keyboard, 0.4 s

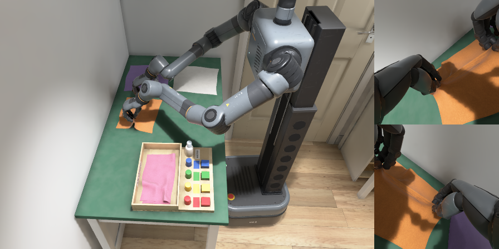R -239 1003 1179, 1 100 -1, -99 1 10, 0, tips 17 43 122, 24 58 124, 6 60 124, -13 54 121. L -260 994 1015, -1 100 0, 99 1 -11, 0, tips 15 -43 121, 24 -56 124, 6 -55 124, -13 -51 121. Base. Camera 1051, 0 72 69, 100 0 0

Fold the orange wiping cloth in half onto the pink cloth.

R> r10 w1 index -1 -1 0 L> r4 s1
